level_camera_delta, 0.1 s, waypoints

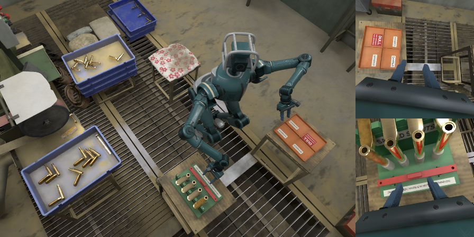R 247 1639 428, -40 87 -31, -61 0 79, 64. L 780 1447 803, 23 85 -48, -90 -1 -44, 44. Base. Camera 2259, 2 88 48, 100 -2 0

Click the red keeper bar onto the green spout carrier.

R494518494500500499500 L500500500 B501501500
